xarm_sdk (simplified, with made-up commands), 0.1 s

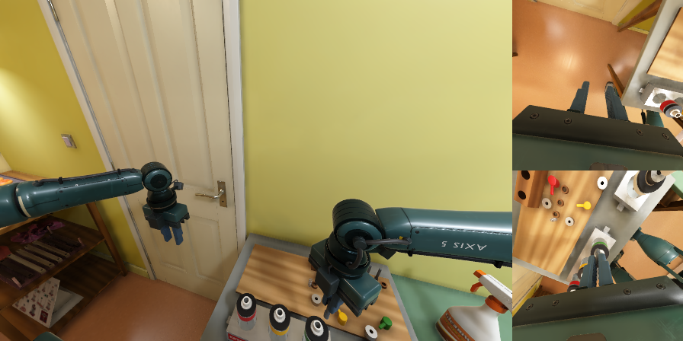R 359 -55 195, 0 -1 -100, -71 -70 0, 6. L 401 380 191, 1 0 -100, 0 -100 0, 31. Base. Camera 117 29 589, 86 28 -42, 31 -95 0
right.set_servo_cartesian([359.5, -54.8, 194.6, 179.8, -0.2, -45.6])
right.set_gripper_position(46)
left.set_servo_cartesian([401.0, 380.5, 190.7, -179.8, -0.5, 0.1])
left.set_gripper_position(239)
base.move(0.0, 0.0, 0.0)

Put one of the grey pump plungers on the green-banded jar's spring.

right.set_servo_cartesian([345.7, -41.4, 191.6, 179.8, 0.2, -45.6])
left.set_servo_cartesian([401.1, 380.3, 190.9, -179.9, -0.5, 0.1])
base.move(-0.2, 0.0, 0.0)
